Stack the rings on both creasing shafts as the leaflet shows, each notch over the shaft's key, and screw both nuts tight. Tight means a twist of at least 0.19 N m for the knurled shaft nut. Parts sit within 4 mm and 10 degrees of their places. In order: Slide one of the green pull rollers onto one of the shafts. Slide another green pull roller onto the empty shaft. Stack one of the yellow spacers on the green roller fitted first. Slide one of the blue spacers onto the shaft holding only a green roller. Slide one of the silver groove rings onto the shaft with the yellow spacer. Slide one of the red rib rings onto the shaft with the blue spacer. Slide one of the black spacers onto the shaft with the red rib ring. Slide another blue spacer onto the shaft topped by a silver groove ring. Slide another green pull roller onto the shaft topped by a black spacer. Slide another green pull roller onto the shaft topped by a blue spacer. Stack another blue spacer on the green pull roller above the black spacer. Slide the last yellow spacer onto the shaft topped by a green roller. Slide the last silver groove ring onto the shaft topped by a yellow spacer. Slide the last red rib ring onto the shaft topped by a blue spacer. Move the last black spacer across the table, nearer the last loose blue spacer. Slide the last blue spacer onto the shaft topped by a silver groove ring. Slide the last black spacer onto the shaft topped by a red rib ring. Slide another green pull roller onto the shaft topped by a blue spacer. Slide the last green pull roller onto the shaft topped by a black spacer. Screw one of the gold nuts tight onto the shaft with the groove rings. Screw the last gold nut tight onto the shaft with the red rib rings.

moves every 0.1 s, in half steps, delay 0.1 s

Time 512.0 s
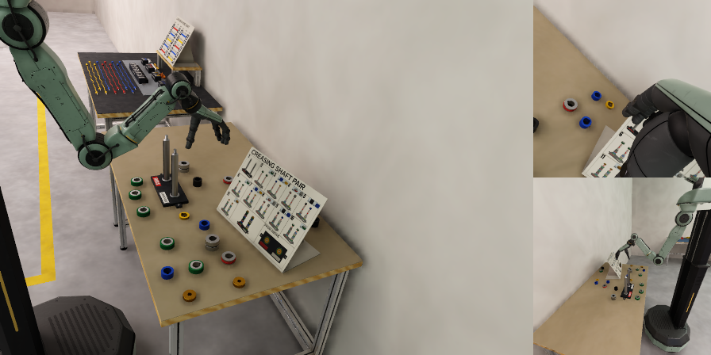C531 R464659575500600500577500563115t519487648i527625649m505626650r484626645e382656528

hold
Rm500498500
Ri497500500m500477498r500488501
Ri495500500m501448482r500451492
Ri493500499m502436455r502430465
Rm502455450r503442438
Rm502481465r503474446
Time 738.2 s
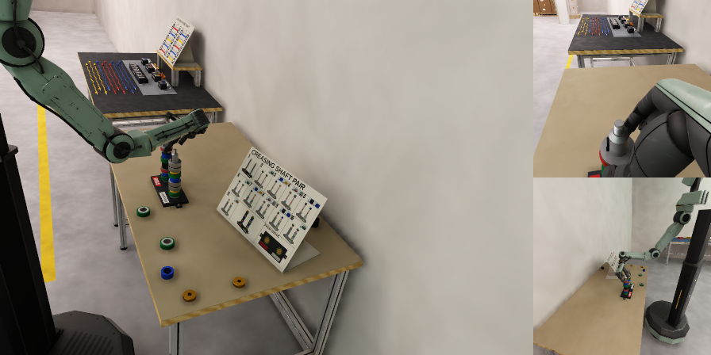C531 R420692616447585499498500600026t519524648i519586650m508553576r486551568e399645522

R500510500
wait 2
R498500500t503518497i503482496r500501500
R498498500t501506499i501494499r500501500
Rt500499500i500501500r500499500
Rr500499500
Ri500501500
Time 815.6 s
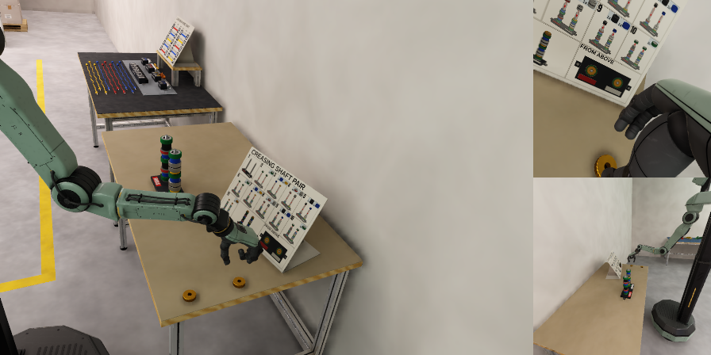C531 R507714478499600501594501535052t520520649i530592650m508592650r487548580e395650464

R507524487498504498500
R504510496498502498500
hold
hold
hold
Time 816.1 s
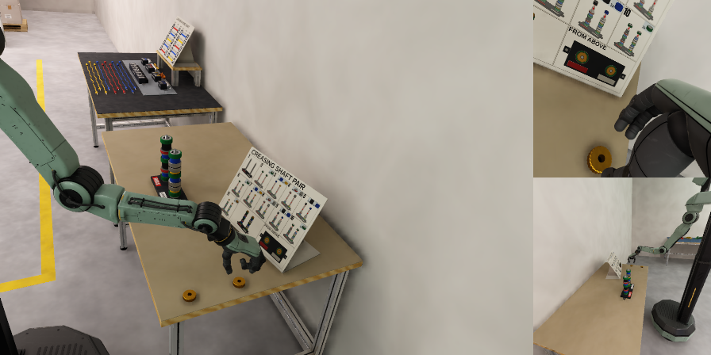C531 R508718476500600500595500532052t520520649i530592650m508592650r487548580e396649464

R502518502
R502538504
R502550502500498498500
R502550500
R500540500
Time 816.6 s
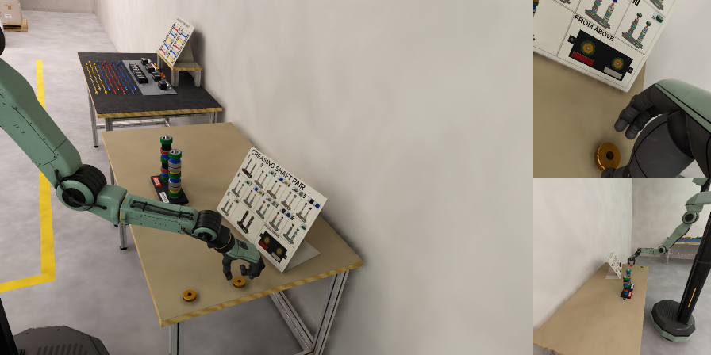C531 R509728476500600500594500533052t520520649i530592650m508592650r487548580e399648464

R500524500
R500512500
R500506500
hold
hold
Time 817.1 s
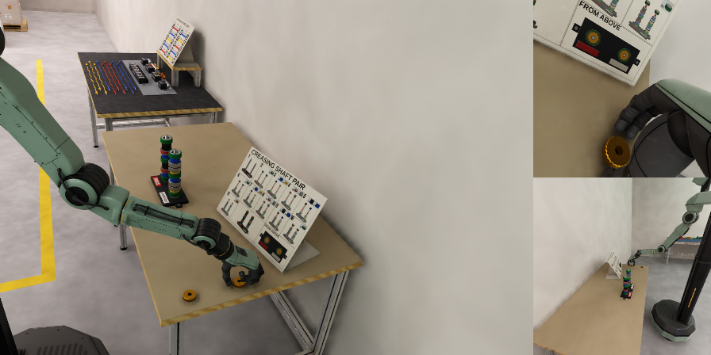C531 R509731476500600500594500533052t520520649i530592650m508592650r487548580e400647463

R500502500t500502500i500499500m500499500
R500504500t500505500i500496500m500495500
hold
Ri500496500m500495500
Rt500504500i500496500m500495500
Rt500504500i500496500
Rt500505500i500496500m500495500
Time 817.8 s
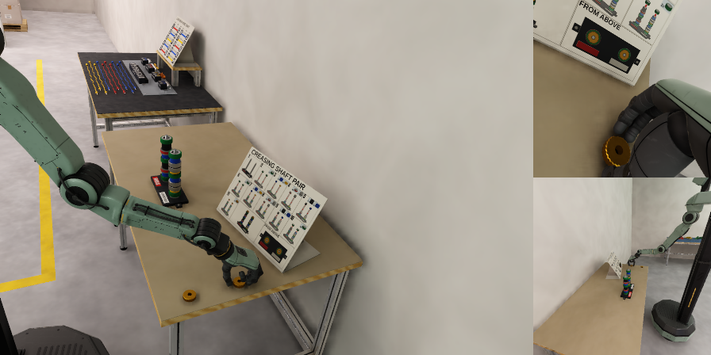C531 R509731476500600500594500533043t520523649i530586650m508584650r487548580e401647463

Rt500505500i500496500m500495500
Rt500506500i500496500m500495500
R500504502t500506500i500496500m500501500
Rt500502500i500496500
Rt500503499i500501500m500499500
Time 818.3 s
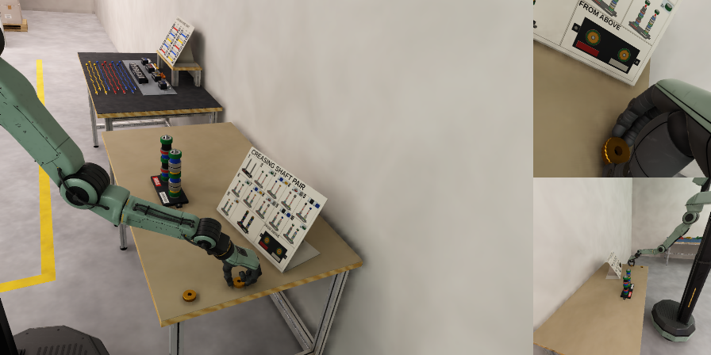C531 R509731476500600500594500533035t519526649i530580650m508581650r487548580e401647464

Rt501509498i500498499m500495499r500500498
Rt501515497i500496499m500493498r500500496
R500500500t502518496i499493498m500492497
R498480502r500500496
R495454508500498500500i499493498r500500497
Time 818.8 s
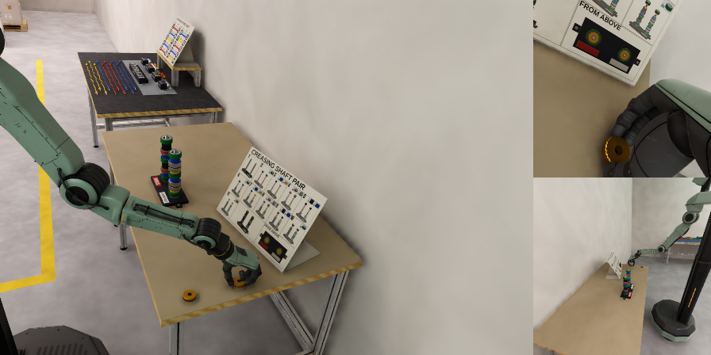C531 R509731476500600500594500533032t520528648i531580650m508579650r487549577e399647464

R485438533500490500500t501513498m500493498r500500497
R470434557500480500500t500514497r500500497
R457442580502472502500t501515497m499492497r500501497
R452452596502466502500r500501497
R449458601502464502500r500501497
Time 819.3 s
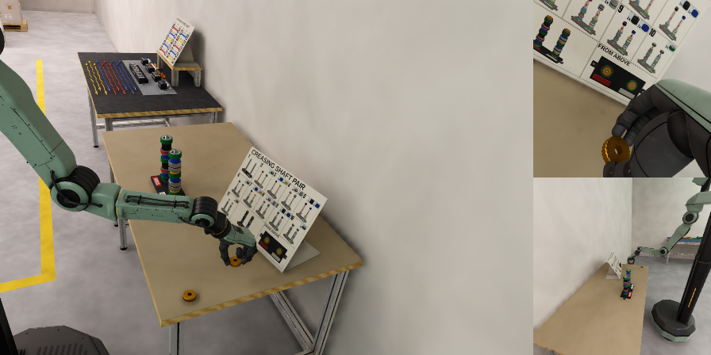C531 R501715491500600500587500549032t520528649i531580649m508579650r487549571e391652468

R445460601502466502500
R445460603502466502500r500501498
R443460603502466502500
R443456601500466502500
R443452599500468500500t500516497r500501499
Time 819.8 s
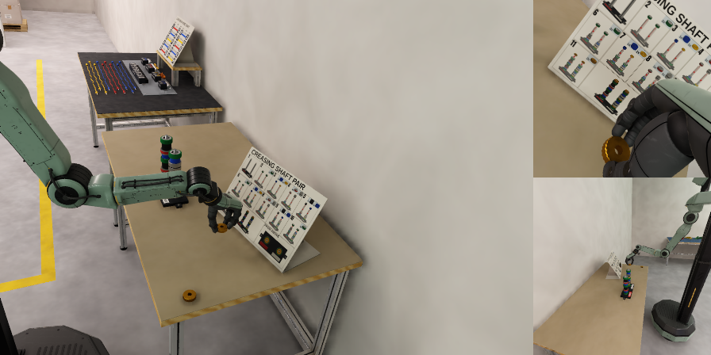C531 R486704518500600500567500574032t520528649i531580649m508579649r487551568e386654475

R445450599502468500500
R446450597502466502500
R446450597502466502500
R445450599502466502500
R445450599502464502500
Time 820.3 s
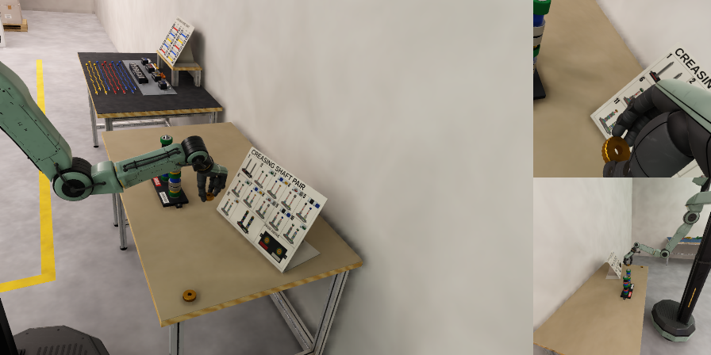C531 R471691545500600500541500591032t520528649i531580649m508579649r487551567e386653483

R443450599500464502500
R442452596500464502500
R440452596502466502500
R438454594502466502500
R436454592500466500500
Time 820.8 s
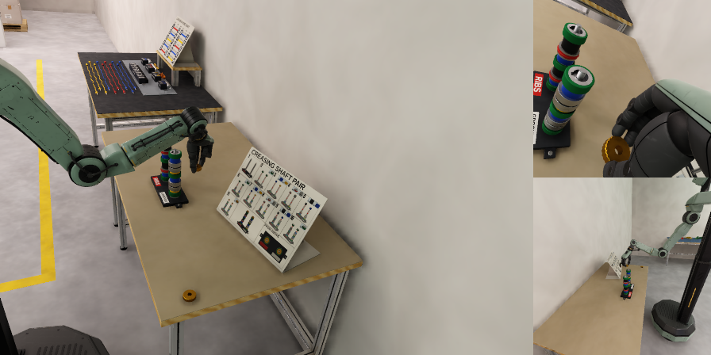C531 R454678572499600500509500600032t520528649i531580649m508579649r487551567e390647497

R441460582500468500500
R451466569502474500500
R463476548502482500500
R477484530502488500500
R488492515
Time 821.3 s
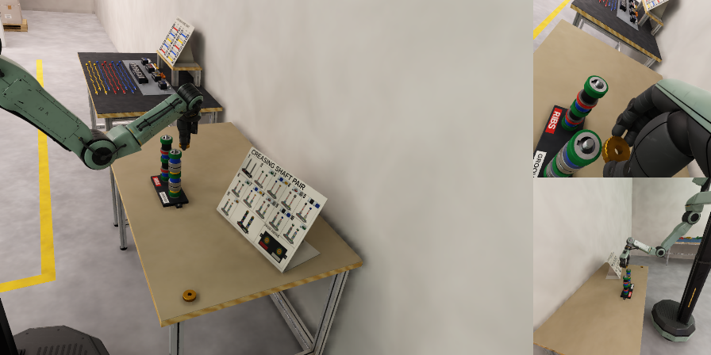C531 R441669590500600499485501599032t520528649i531580649m508579649r487551567e391642507

R498496504
hold
hold
R487504493
R476508483
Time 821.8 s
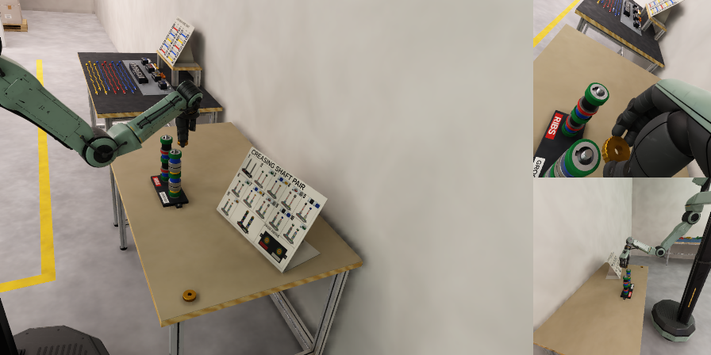C531 R440668591500600500483500599032t520528649i531580649m508579649r487551567e391642507

R472510481
R475510485
R485510490
R492510495
R498506498
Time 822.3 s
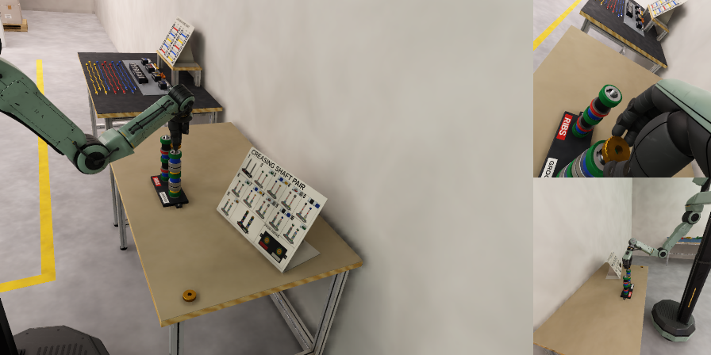C531 R434671587500600500483500599032t520528649i531580649m508579649r487551567e386646503

R500506500
R500508500
R500508500
R500508500
R500508498500502500500
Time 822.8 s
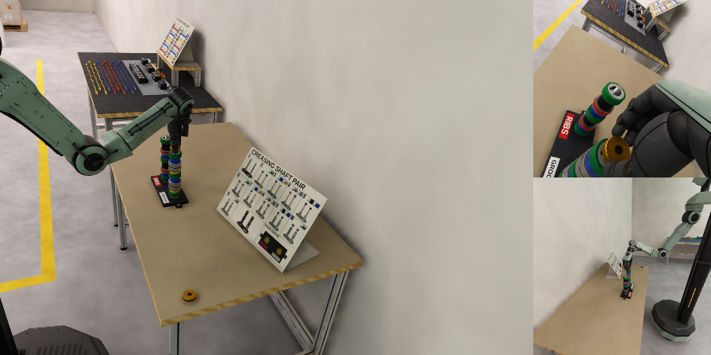C531 R434674587500600500483500599032t520528649i531580649m508579649r487551567e386647503

R500504498500524500500
R502504498500548500500t499515497m501493498
R502504498500556500500
R500504498500558500500
R500504498500558498500
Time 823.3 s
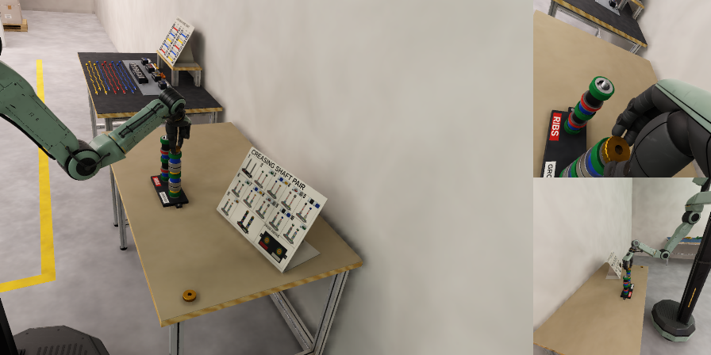C531 R434674587499600500517500598032t518529649i531580649m509580650r487551567e378651499

R500504498500556498500
R500502498500548500500
R502502498500538500500t502515496i499492498m499492497
R502504498498522500500
hold
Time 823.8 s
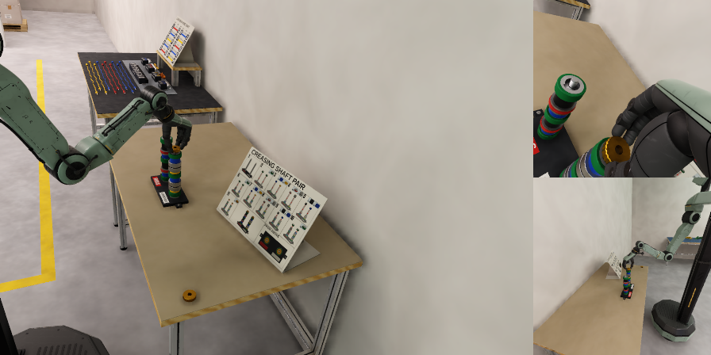C531 R434674587500600501558500582032t518529649i531580649m509579650r487551567e372653498

R500502498
hold
Rt501512498i499494499m500494498
Rt500504500i500498500m500498500
Rt500499500i500501500m500501500
hold
Rt500499500i500501500
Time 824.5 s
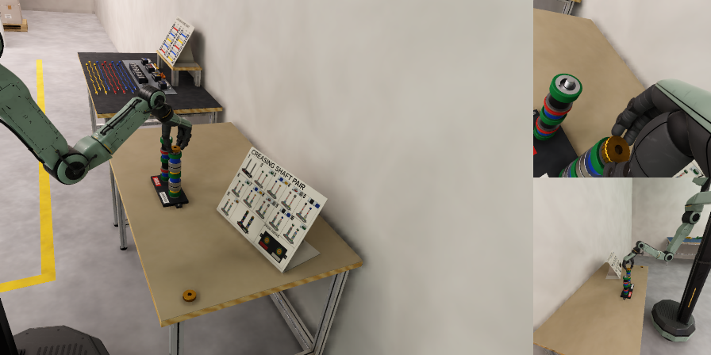C531 R434674587500600500559500581035t519527649i531582650m509581650r487551567e372653498

Rt500499500m500501500
Rt500497500i500503500m500503500
R500498500t500494500i500508500m500509500r500499503
R507500511t500494500i499510500m500510500r500499506
R517502528i499506500r500499506
R510504535t500499500r500499507
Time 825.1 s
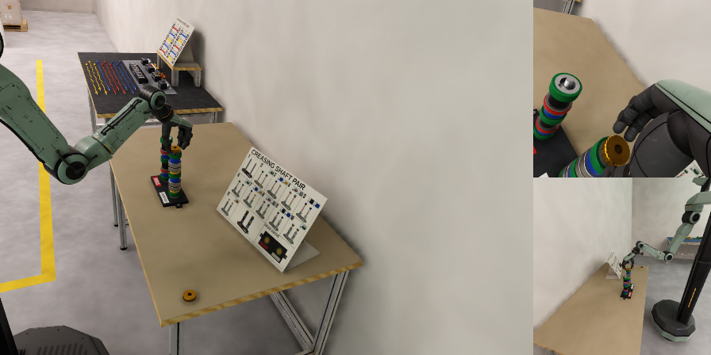C531 R435675589500600500559500581051t519520649i531591650m509591650r487550572e374652501

R494502534r500499506
R490502533t503511500r500499505
R500502534502500498500t503514500r500499503
R515502530t502516499
R528502517t499517499
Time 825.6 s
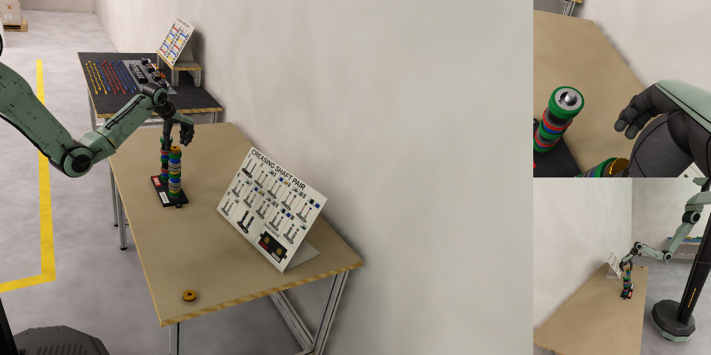C531 R434675597500600500559501581060t523513649i530591650m509592650r487549579e375650506

R538500500t495515498
R540498486t492509499
R535500473t489503499
R524502462t489495501
R506504462t490489502
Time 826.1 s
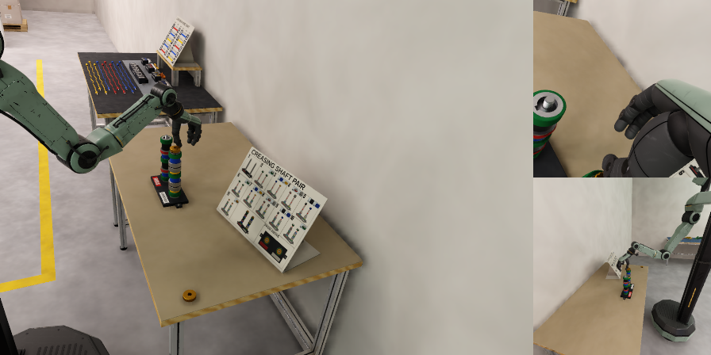C531 R443675596500600500559500581036t522537646i530591650m509592650r487548580e379649505

R489504469t493485502
R476504479t498484502
R469504493t502485501
R465502506t505488501
R464502520t508493501
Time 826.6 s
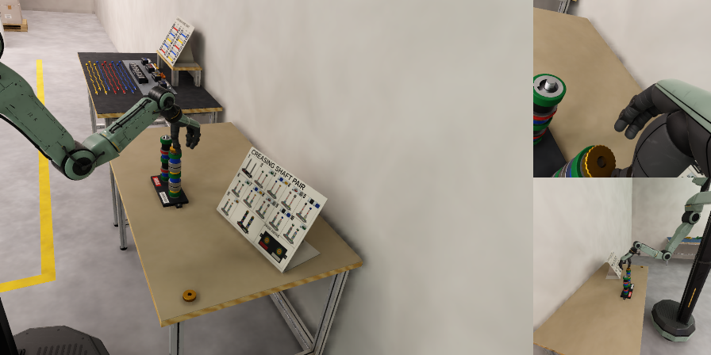C531 R440675590500600500559500581054t508518648i530591650m509592650r487548580e375651501

R471502531t511499501
R482500536t514506501
R503500532t512512501
R520500524t507515500
R529500509t502515500
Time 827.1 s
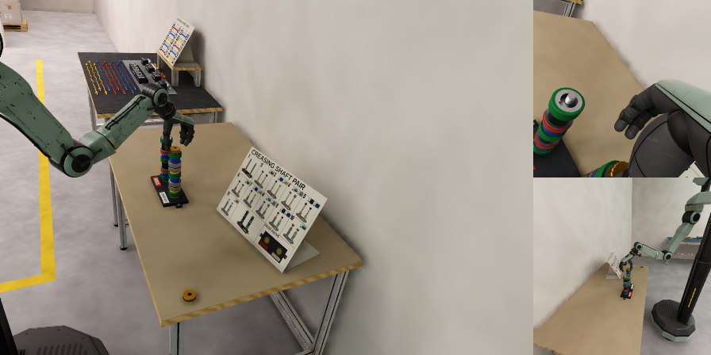C531 R435676598500600500558500581062t525510649i530591650m509592650r487548580e375649506

R537500496t498514500
R536500484t495511500
R535500470t488507500
R524502460t485498500
R506506458t483490501
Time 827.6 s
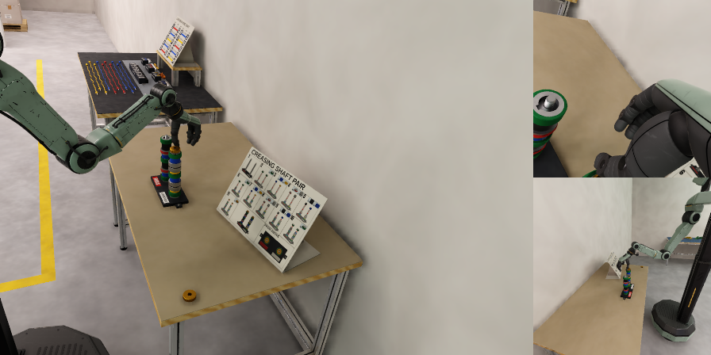C531 R443675596500600501559499581036t531537647i530591650m509592650r487548580e378649505

R487508467t486483501
R470506481t492480502
R462504498t498482502
R461502512t503486501
R465502525t507492501
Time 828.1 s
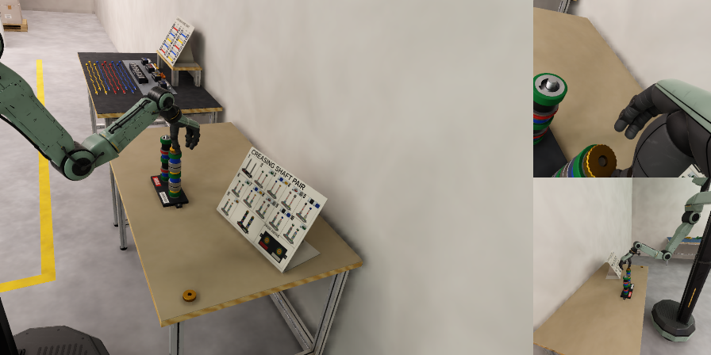C531 R439675591500600500559500581056t507517648i530591650m509592650r487548580e375652501

R477500532t510500501
R490500533t513507501
R507500529t512513501
R522498520t508517500
R533498508t502518500
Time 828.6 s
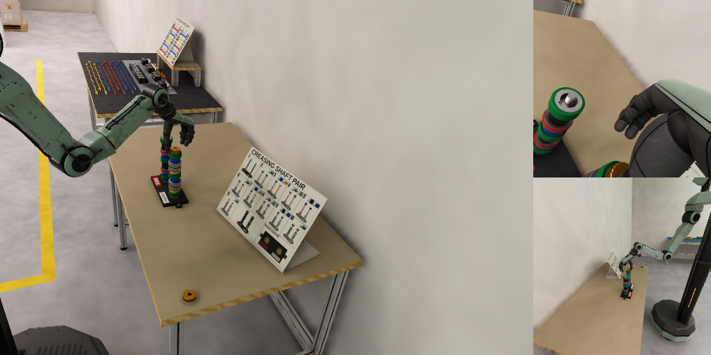C531 R435676598500600500559500581064t524508649i530591650m509592650r487548580e375649506

R539498494t497517499
R536500480t495511500
R534500467
R522502460t488498501
R502504460t486490502
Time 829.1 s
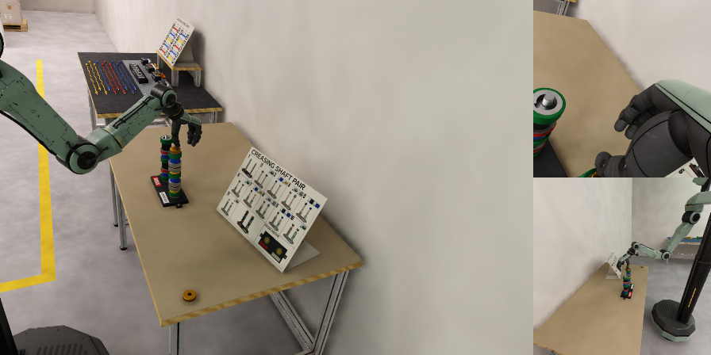C531 R443675596500600501559499581036t532537647i530591650m509592650r487548580e378649505

R481506468t484484502
R465506484t487478502
R458506500t494478502
R458504498t500482501
R461502484t505490501
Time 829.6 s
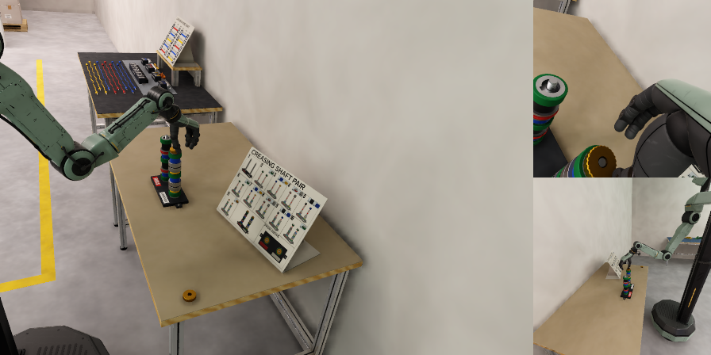C531 R438675590500600500559500581055t506518647i530591650m509592650r487548580e374652501

R474500479t508497501
R491500487t509505501
R501500494t508508500
hold
hold
